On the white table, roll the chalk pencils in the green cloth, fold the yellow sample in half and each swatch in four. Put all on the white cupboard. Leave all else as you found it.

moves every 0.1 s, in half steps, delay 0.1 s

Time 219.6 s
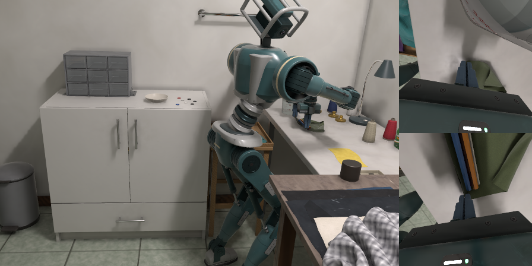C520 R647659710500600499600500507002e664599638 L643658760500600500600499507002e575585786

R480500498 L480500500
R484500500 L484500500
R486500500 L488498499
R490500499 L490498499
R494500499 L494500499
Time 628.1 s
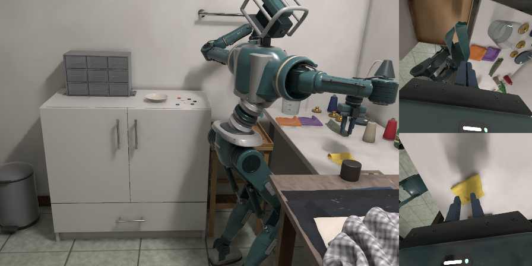C520 R665637628493600499600507507024e658571555 L589584775519597485598482508002e517573779

L546454446495500493500
L549460442495500491500
L551470440495498491500
L551480440495498493500
L553490439500500500500
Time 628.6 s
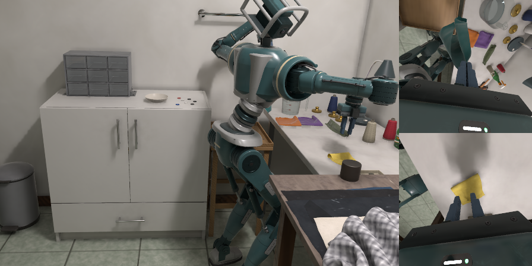C520 R665637628493600499600507507024e658571555 L602572760527594481596475510002e533569785

L555496439503500506500
L559500437505500507500
L560502432505500509500
L563500434505500509500e608466491
L565500436505500509500e601462482
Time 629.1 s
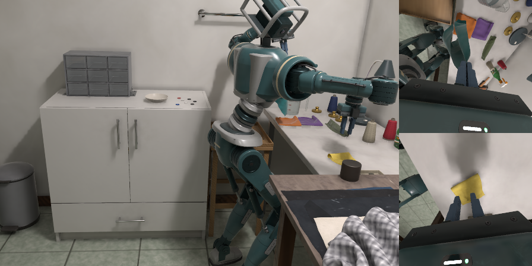C520 R665637628493600499600507507024e658571555 L617571743522596484597479510002e559564789

L564500442507500507500e590458475
L564502448507500507500e577454471
L569510455505500509500e571460467
L574520459505500509500e568464462
L576530463507500507500e568474460
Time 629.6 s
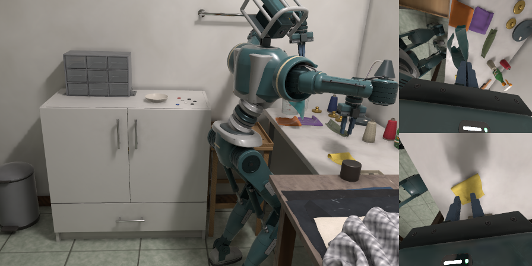C520 R665637628493600499600507507024e658571555 L636571727513599490599488508002e583552781

L575536467507500507500
L559534475507500509500
L541526485505500507500
L519512494502500504500
hold
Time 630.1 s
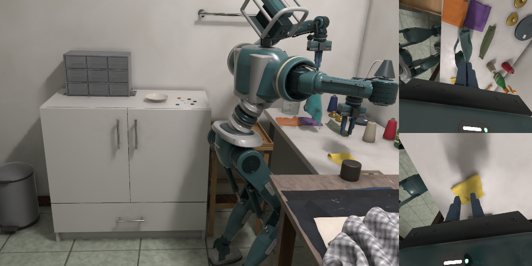C520 R665637628493600499600507507024e658571555 L653580719504600496600496508002e600549771

hold
hold
L500500500
hold
hold
